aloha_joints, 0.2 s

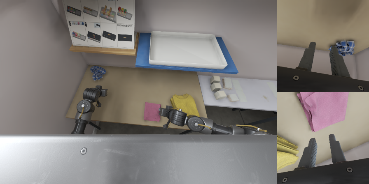R joints 15 42 -70 116 2 -61 84, 387 -174 891, 52 19 -84, 7 96 26, 26. L joints 0 8 -4 100 -7 -60 9, 543 277 910, 63 0 -77, 8 99 7, 30. Torso joints 941. Base. Head 0 60. Camera 117 0 1620, 50 0 -87, 0 -100 0
[0.007, 0.146, -0.077, 1.743, -0.124, -1.052, 0.159, 0.27, 0.257, 0.726, -1.228, 2.027, 0.030, -1.072, 1.474, 0.23, 0.941, 0.000, 0.000, 0.000, 0.001, 1.048]

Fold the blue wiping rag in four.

[0.010, 0.146, -0.077, 1.738, -0.124, -1.051, 0.159, 0.27, 0.258, 0.725, -1.226, 2.023, 0.024, -1.068, 1.479, 0.23, 0.941, 0.002, 0.000, 0.000, 0.001, 1.047]
